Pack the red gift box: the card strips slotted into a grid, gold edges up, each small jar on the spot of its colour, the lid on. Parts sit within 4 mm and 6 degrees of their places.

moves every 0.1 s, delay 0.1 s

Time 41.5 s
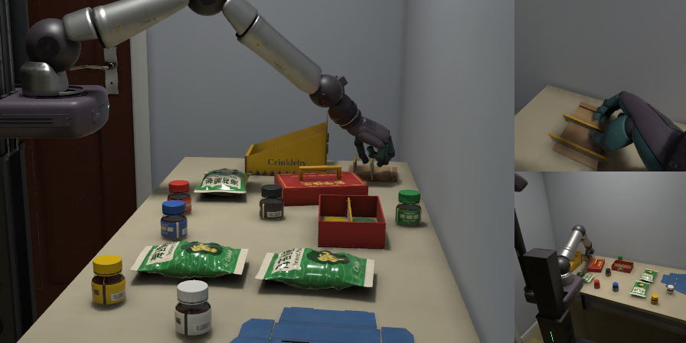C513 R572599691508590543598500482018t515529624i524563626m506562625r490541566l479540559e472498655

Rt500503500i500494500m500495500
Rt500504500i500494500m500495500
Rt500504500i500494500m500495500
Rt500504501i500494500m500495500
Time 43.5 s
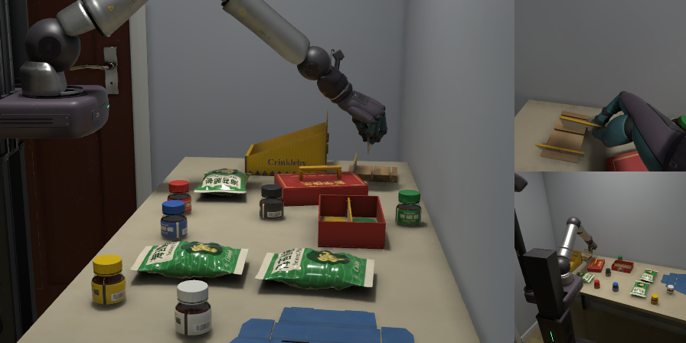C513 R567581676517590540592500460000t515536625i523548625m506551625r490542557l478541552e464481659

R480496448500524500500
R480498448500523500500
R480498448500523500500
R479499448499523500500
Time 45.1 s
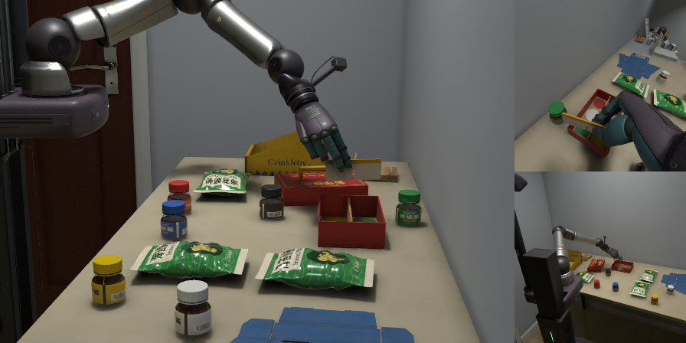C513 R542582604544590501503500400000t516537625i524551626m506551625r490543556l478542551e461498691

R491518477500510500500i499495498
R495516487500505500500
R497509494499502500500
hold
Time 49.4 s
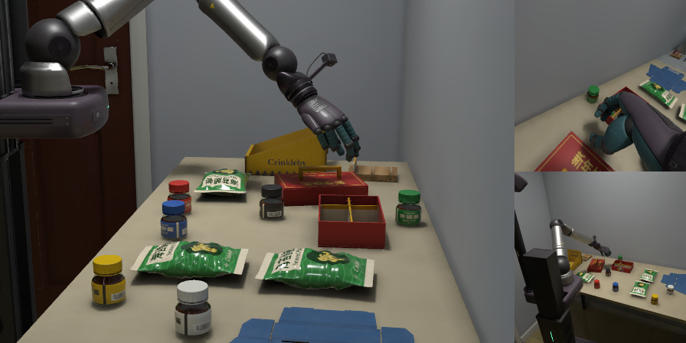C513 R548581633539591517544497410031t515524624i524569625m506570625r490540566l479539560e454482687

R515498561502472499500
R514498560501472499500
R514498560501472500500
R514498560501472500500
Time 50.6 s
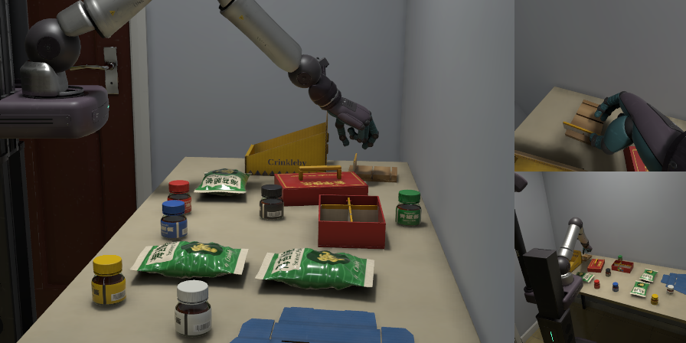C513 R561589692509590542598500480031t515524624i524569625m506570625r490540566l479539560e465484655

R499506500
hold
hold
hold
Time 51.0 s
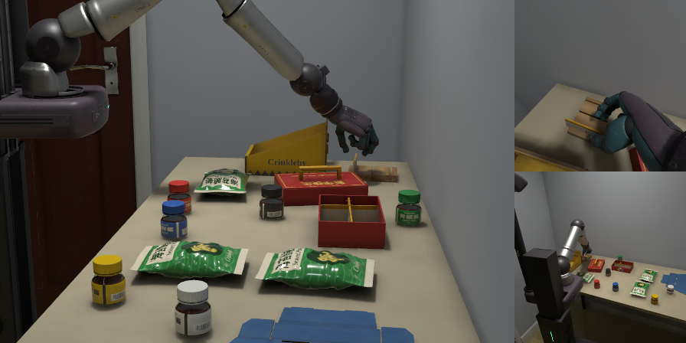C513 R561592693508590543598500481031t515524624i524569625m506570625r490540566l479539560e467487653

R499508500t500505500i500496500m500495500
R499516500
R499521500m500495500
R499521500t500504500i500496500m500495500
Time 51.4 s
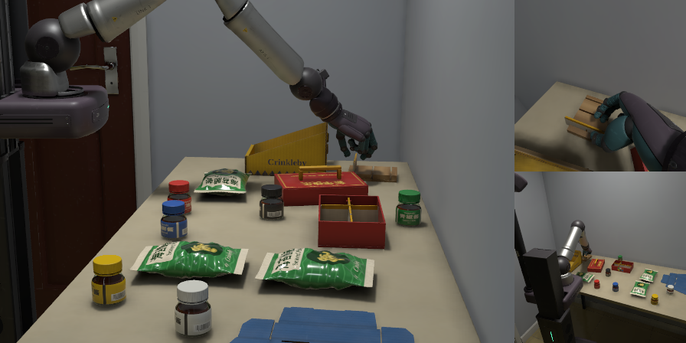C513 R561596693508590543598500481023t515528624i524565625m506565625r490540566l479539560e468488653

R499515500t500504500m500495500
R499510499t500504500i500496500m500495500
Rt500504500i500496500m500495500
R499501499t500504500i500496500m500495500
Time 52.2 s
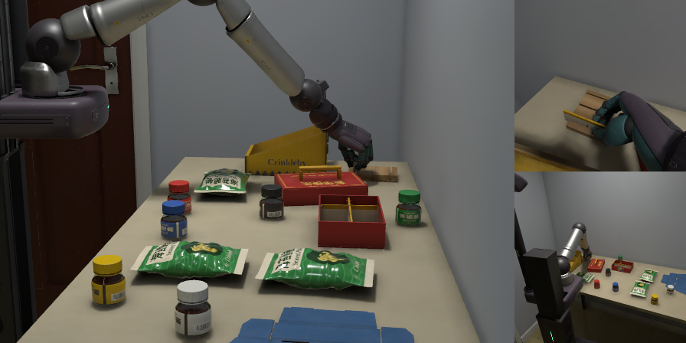C513 R561601693508590543598500481003t515537624i524556625m506553626r490540566l479539560e470493652

Rt500499500i500495500m500500499
Rt500502499i500498500m500498499
Rt500506498i499499499m500496498r500500499l500500499
Rt501511497i499499499m500494498r500500497l501500497
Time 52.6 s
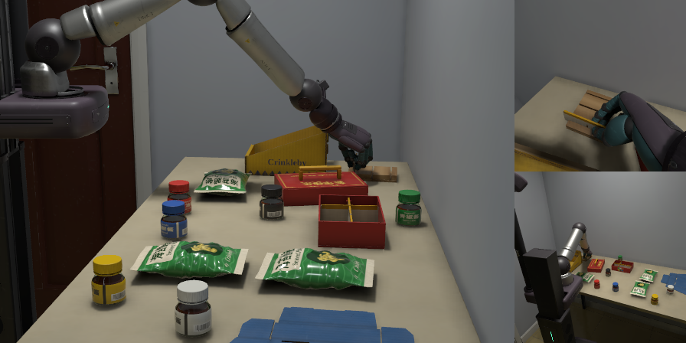C513 R561601693508590543598500481001t515537625i524553625m506553626r490540566l479539560e470493652

R499494499m500495498
R499486499i499498499r500500497l501501497
R499473499t500508497r500500497l501500497
R498463497500501500500i499497498m499494497l500500498
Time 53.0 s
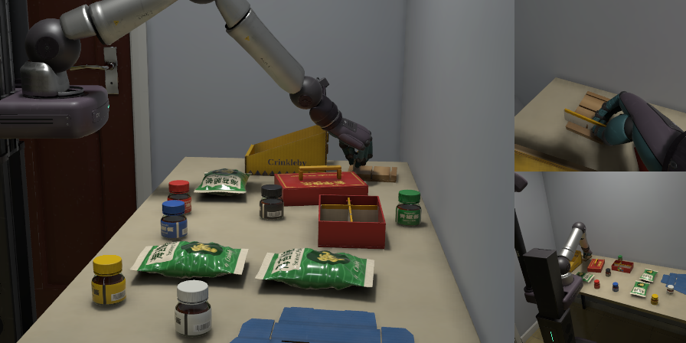C513 R561599693508590543598500481000t515539624i524554625m507552626r491540562l479539556e470492653

R496457484500505500500r500500497l500500498
R492457469500511500500
R488466452500517500500m500495498r500500497l500501498
R486476443500521500500
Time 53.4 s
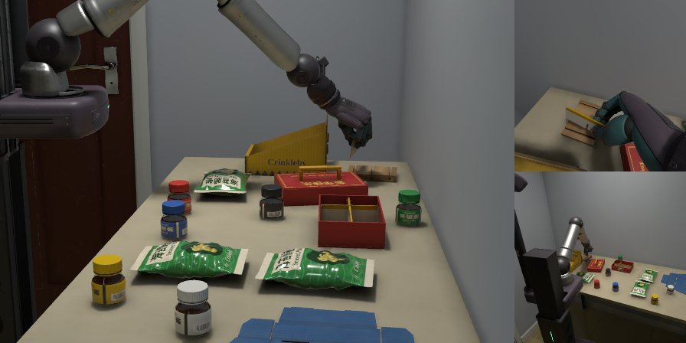C513 R559584684513590542596500471000t515539624i523554625m506552626r491540559l479540553e462478655

R485486439500523500500
R485492437500524500500i499497499r499501499l500501498
R485496437500524500500
R485498437500524500500
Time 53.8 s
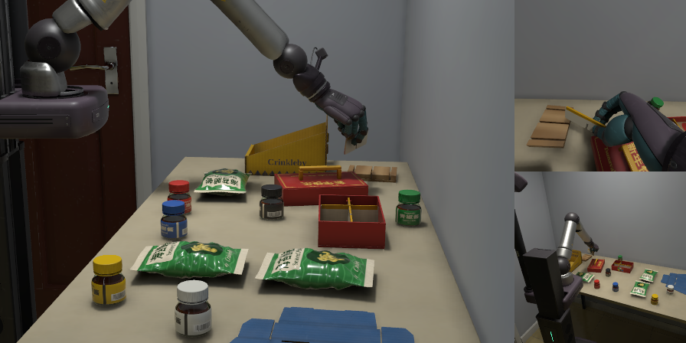C513 R555580663524590537584500445000t515539624i523554625m507552626r490540557l478541551e456471659

R485499438500523500500m499495497r500502499l500501499
R485499438500523500500
R485500438499523500500
R485500438499524501500
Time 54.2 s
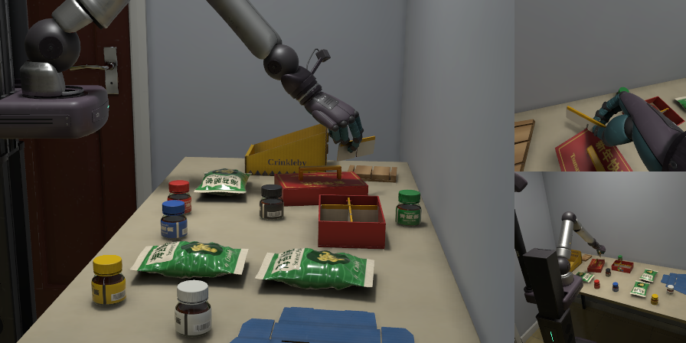C513 R551580644532590530568500426000t515539624i523555625m506551625r490542556l478542551e455470662

R485499439499524500500
R485499439500524500500
R485499439500524500500
R486500438500523500500
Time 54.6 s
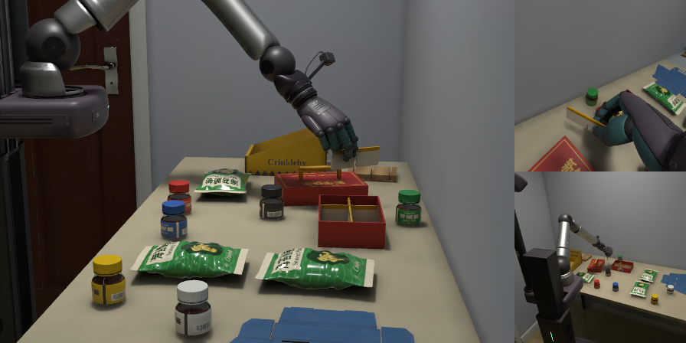C513 R546580619540590518541501409000t515539624i523555625m506551625r490542556l478542550e457476672

R486500439499523500500
R486501438499524500500
R486503440500524500500
R486507441500523500500
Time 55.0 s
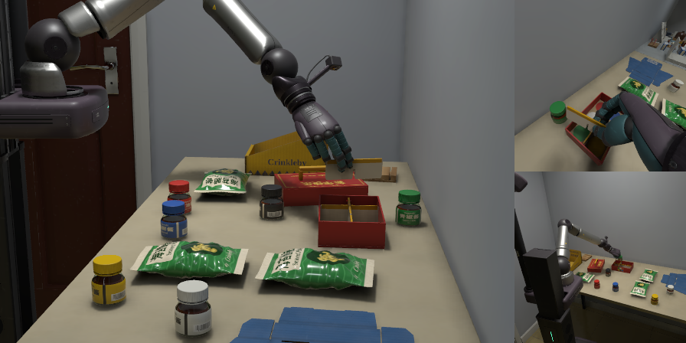C513 R542580600543590508517500401000t515539624i523555625m506551625r490542556l478542550e461485677

R488512449500519500500
R490517459499515500500
R494518475499510500500
R496516486
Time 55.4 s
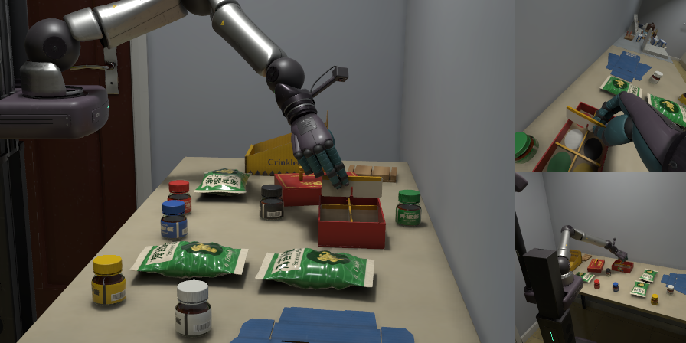C513 R538585583544590498495500400000t515539624i523555625m506551625r490542556l478542550e468499677

R498509495500502500500
R498504498
hold
hold
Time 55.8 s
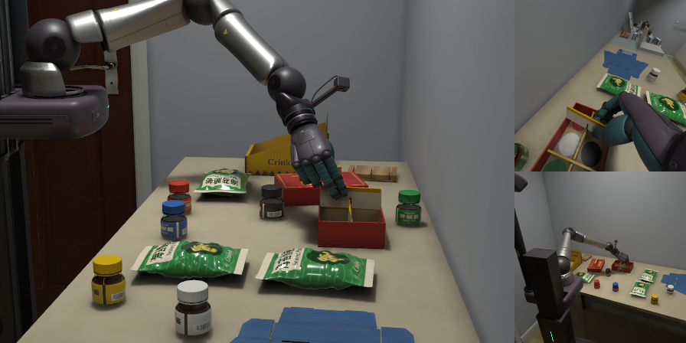C513 R538588581543590496492500400000t515539624i523555625m506551625r490542556l478542550e470504676

R500501500496497501500
R500502501492494501500t499507498r500501499
R501503503489492502500
R500504503488492502500
R500505502
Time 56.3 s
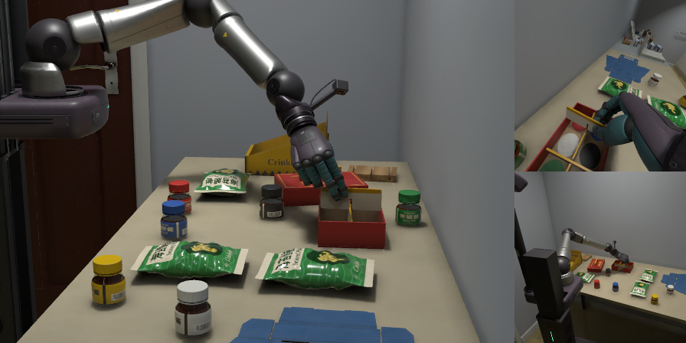C513 R538589581542590491498491400000t515539624i523554625m506551625r490543556l478542550e469507679

R500507501
R499508499499499500500
R499509499
R499510499
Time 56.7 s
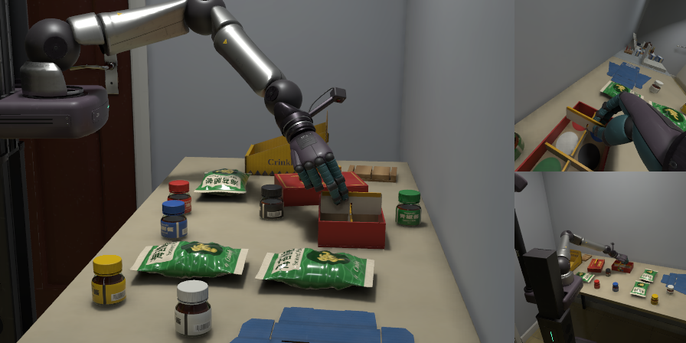C513 R538591581542590488502485401000t515539624i523554625m506551625r490543556l478542550e469510680

R499511500
R499512500
R499512500
R499513499
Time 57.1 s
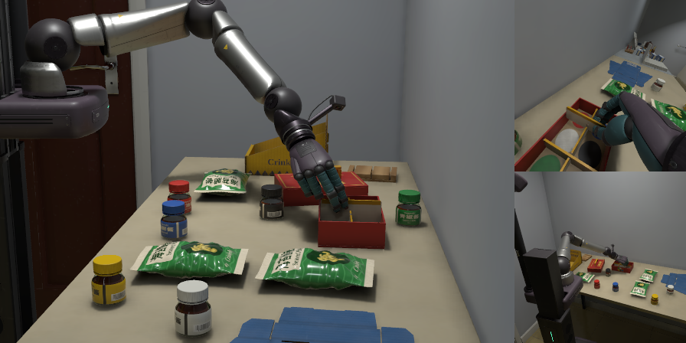C513 R538596581542590488502485401000t515539624i523554625m506551625r490543556l478542550e470513680

R499513499
R499512499
R499510500
R499507500
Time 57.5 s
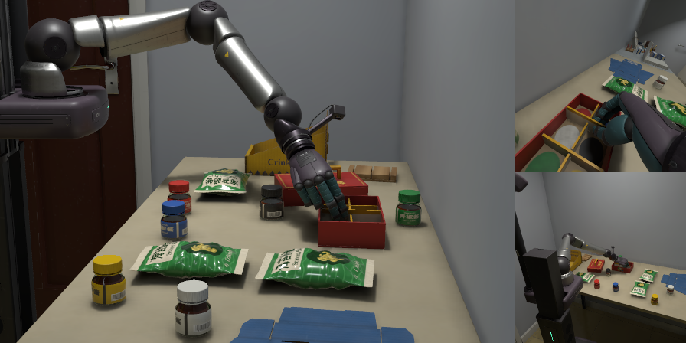C513 R538600581542590488502485401000t515539624i523554625m506551625r490543556l478542550e471516679

R499505500
hold
hold
Rt499506498i500498499m500497498
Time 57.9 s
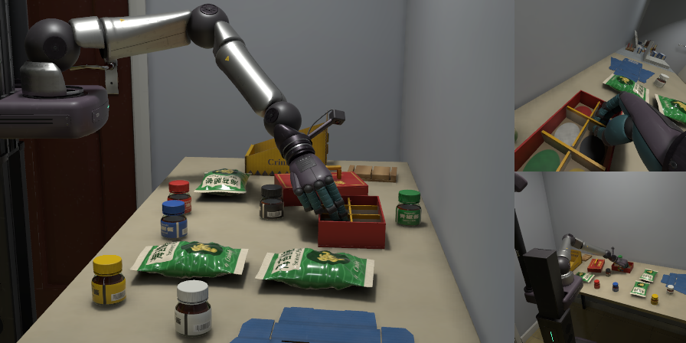C513 R538602581542590488502485401000t515539624i523554625m506551625r490543556l478542550e471517679

R499499499t500502500i500499500m500499500
R499497499t500499500i500501500m500501500
R499493499t500497500i500503500m500503500
R499484499t500495500i500505500m500505500
R498474500t500485500i500514501m500518500r500498504l500498504
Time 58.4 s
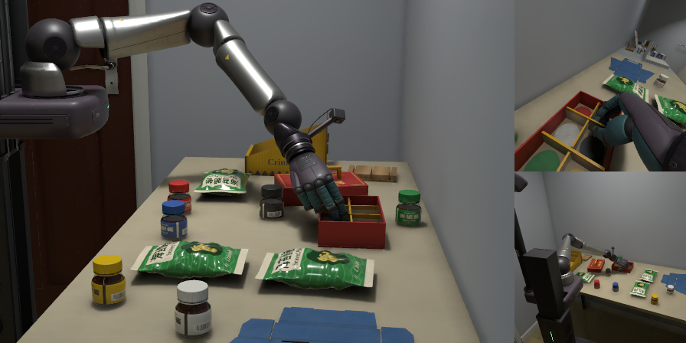C513 R538601581542590488502485401004t515537624i523557625m507554625r490543556l478542550e471517679

R492465503t500488500i500511501m500515500l500499503
R486462507t500492500r500498507l501498506
R480471510i500502500l501499503
R478484510r500500504l500500502
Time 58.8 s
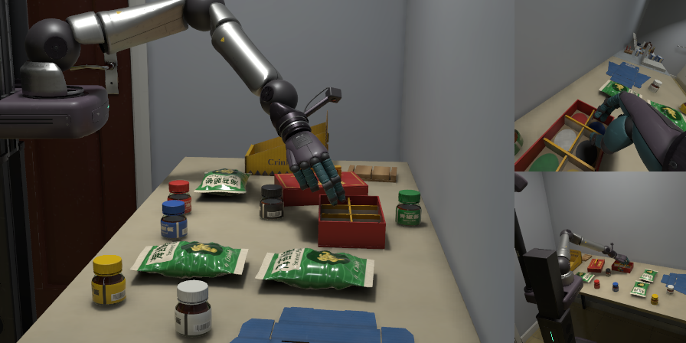C513 R536589583542590488502485401030t515524624i523568626m507569625r490541561l478540555e469508681

R483496508r500500502l500500502
Rr500500502
Rr500500502
Rl500500502
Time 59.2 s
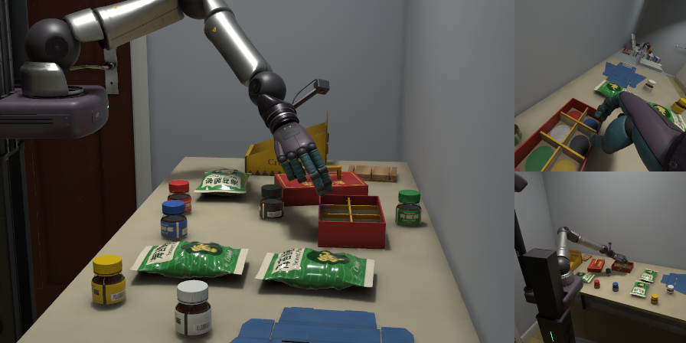C513 R531587585542590488502485401030t515524625i523569626m507570625r490540565l478540558e466501684

R499499499
hold
Rt500497501i500506501m499496498
Rt500486502i498518502m498483486
Rt500473500i495529500m499477470
Rt500470497i494528497m500480459
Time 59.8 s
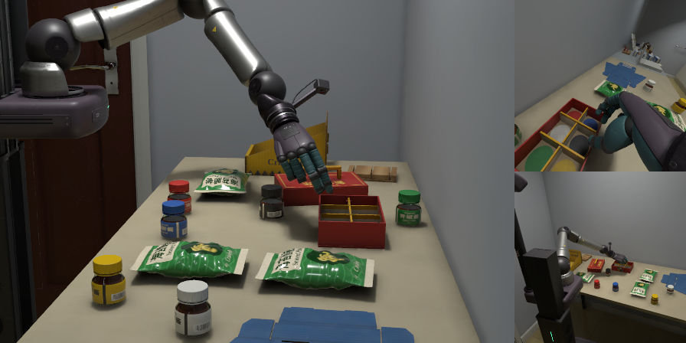C513 R531587585542590488502485401039t515515626i522581628m505557616r490541566l478540559e466501684

Rt500477497i494519496m501492468
Rm501500482
Rm501500492
hold
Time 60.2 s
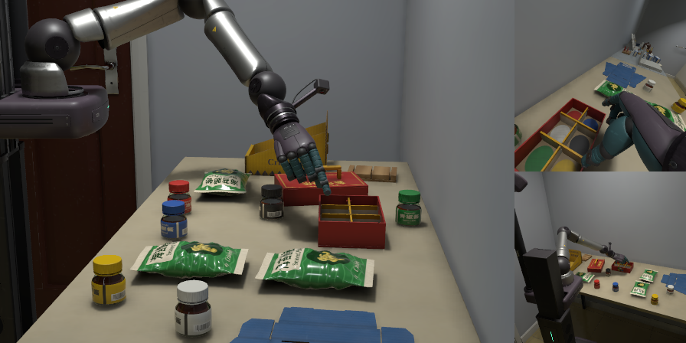C513 R531587585542590488502485401073t515488623i516606624m506545577r490541566l478540559e466501684

R498499500t500511502i499494502m500499498
R496494501500501500500t500517502i500488502
R492489503t500515501i500488501
R483485508501504500500t500511500i500489500
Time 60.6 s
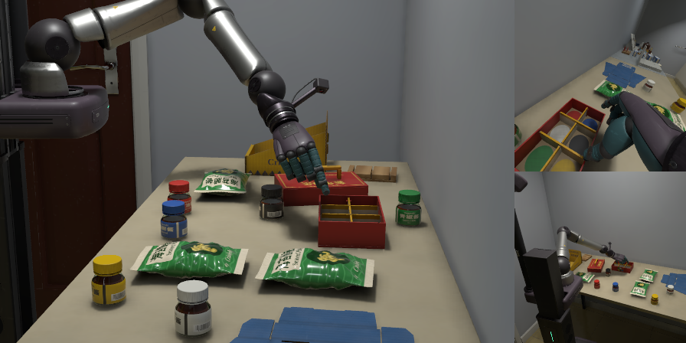C513 R530586586542590487502485401055t515500625i515596626m506544575r490541566l478540559e465501684

R472484513502506500500t500503500i500491500e485493525
R460485520502508499500t500503500i500495500
R451489524503510499500i500501500
R445493527503511499500t500506500i500498500m500500498r500500499l501500499
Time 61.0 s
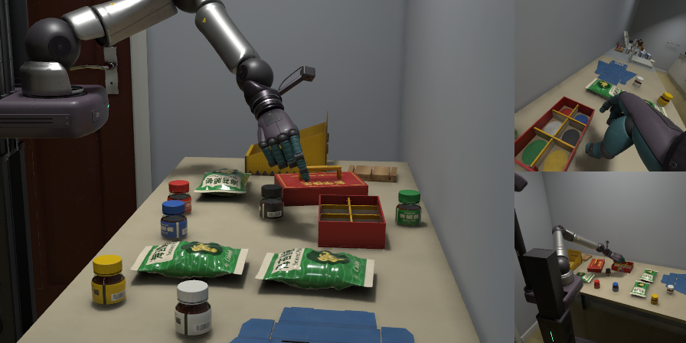C513 R520581591541590486495487401043t515507625i515587626m506544575r490541566l478540559e461498691

R444496527503512499500t500501500i500498500m500500499r500499500l501499500
R444498528503512499500t500502500i500496500
R444499528503512499500t500498500i500501500m500500501r500500501l500500501
R443499528503512498500i499500500
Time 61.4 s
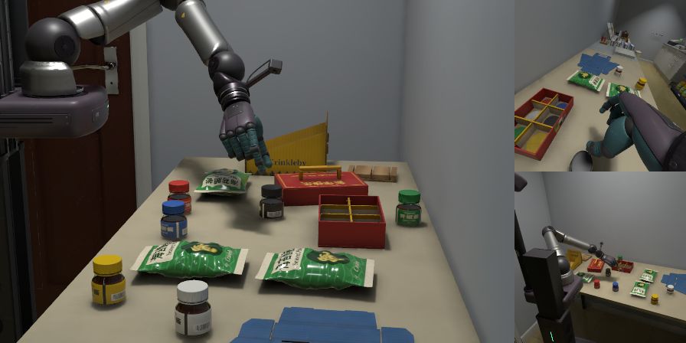C513 R498580602540590483479492403040t515510625i515585626m506544574r490540566l479539559e447497709

R443500527503512498500
R443500527503512499500i500499500
R444501527503512499500
R444503528503512499500
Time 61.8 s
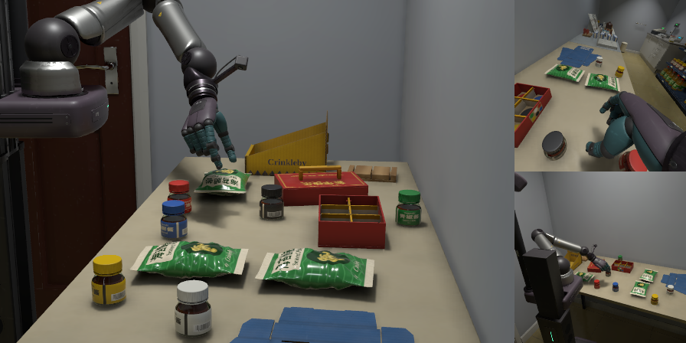C513 R481580610540590481467495406041t515508625i515585626m506544574r490540566l479539560e436498718

R445506527503511498500e449514528
R452510523503510498500
R461513518502508499500
R475515511501506500500
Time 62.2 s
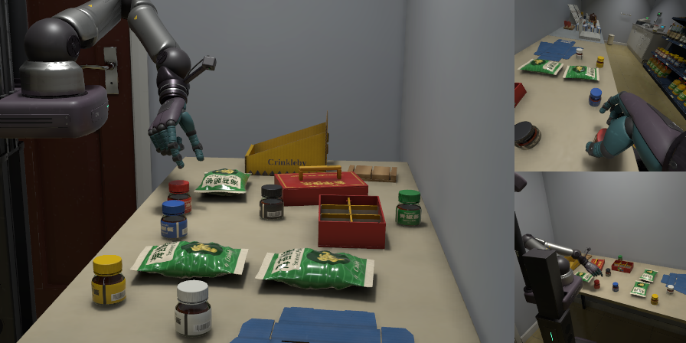C513 R462583620540589479454499411041t515508625i515585626m506544574r490540566l479539560e415504730

R485514506501503500500
R494509502
hold
R499501499
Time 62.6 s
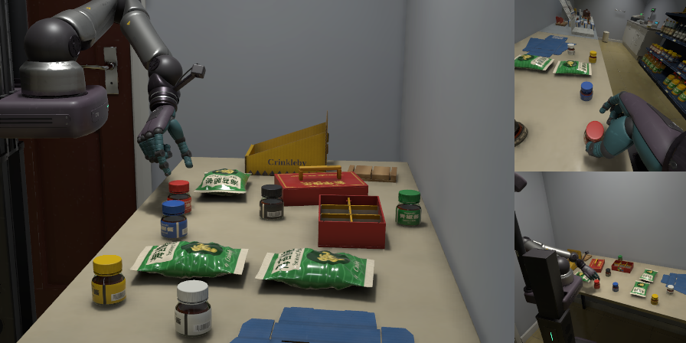C513 R458586622539589478451500413041t515508625i515585626m506544574r490540566l479539560e413506731

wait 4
R500501499
hold
hold
hold
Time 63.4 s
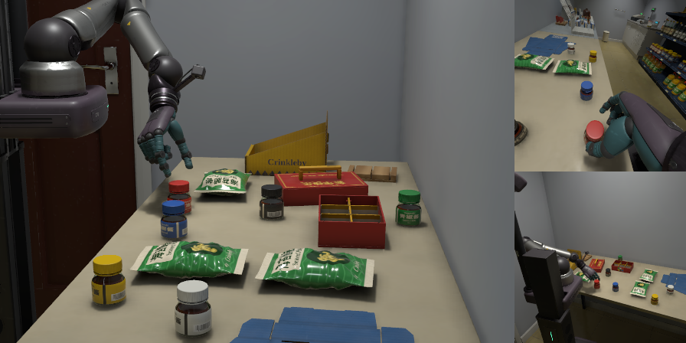C513 R458587622539589478451500413041t515508625i515585626m506544574r490540566l479539560e414506731

R500508498t500503500i500496500
R500516496
R500521496i500496500
R500520497t500503500i500496500
R500515498t500503500i500495500
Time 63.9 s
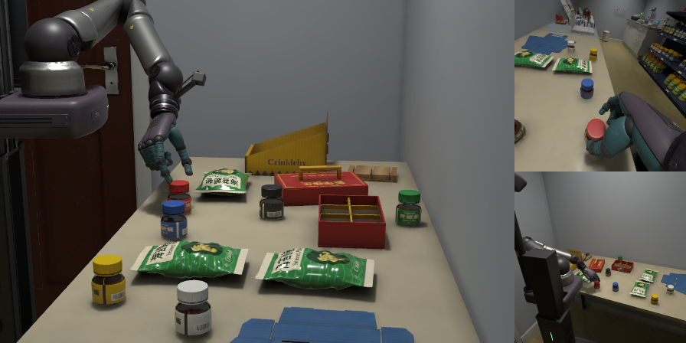C513 R458591621539589478451500413037t515511625i515581626m506544574r490540566l479539560e417507730

R499510499t500503500i500495500
Rt500503500i500494500
R499502499t500504500i500494500
Rt500504500i500494500
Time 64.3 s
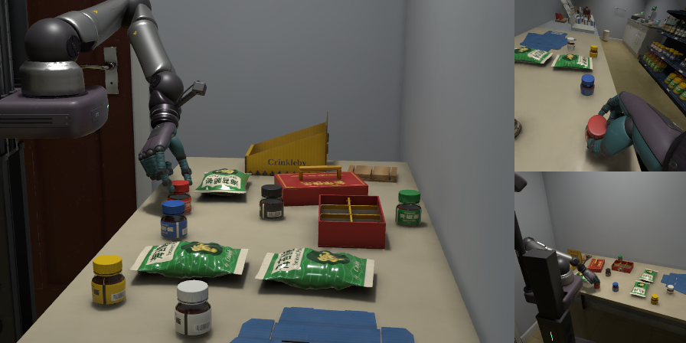C513 R459595621539589478451500413031t515514625i515575626m506544574r490540566l479539560e420509729

Rt500505500i500499500
Rt500505500
Rt500502499i500495499
Rt500507499i501489498m500500498r500500498l500500498
R499499499t501512498i502484497m500500497r500500497
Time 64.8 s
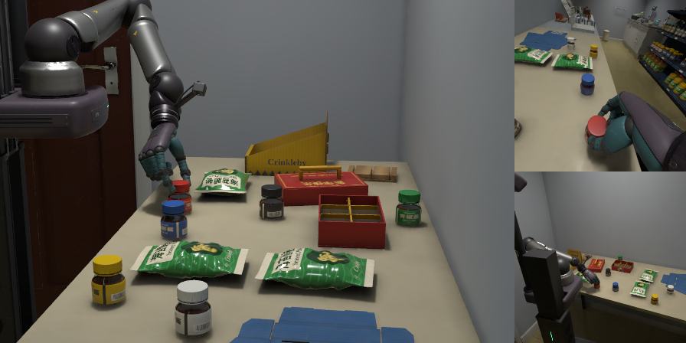C513 R459596621539589478452500413025t515518625i515573626m506544574r490540566l479539560e420509729

R500494499t501515497i502485496m500500497l501500497
R500486499t501516497i501485496m500500497r500500497
R500474499m500500497r500500497l501501497
R503463497500499500500m500500497
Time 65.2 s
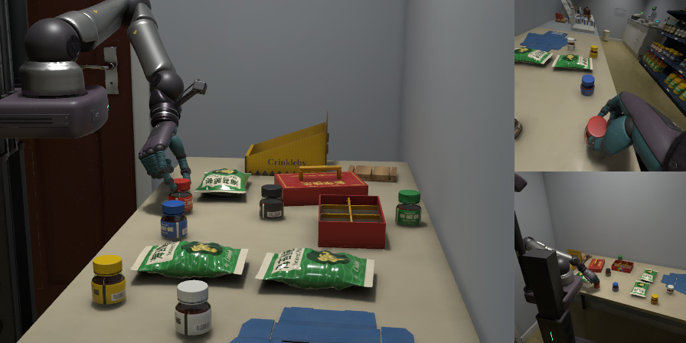C513 R459594621539590478452500413024t515518624i515570625m506544571r490540563l479539557e419508729

R514456490500494500500m500500497r500500497l500500498e497473493
R529455482500489500500m500500497l500500498e514461482
R544463473500483499500m500500497r500500497l500500498e534448465
R553474468500480499500
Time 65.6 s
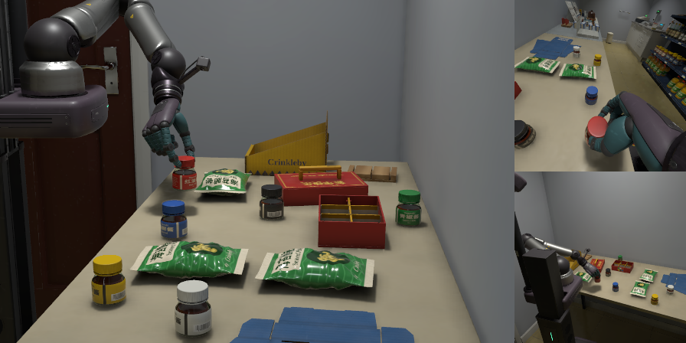C513 R463580619540590481457500410024t515518624i514569625m506544567r491540560l479540554e418499727

R557485464500478500500m500500497r499501498l500501498
R559492464500477500500
R560496464500477499500
R560496465500477498500m500501499r500501499l500501499
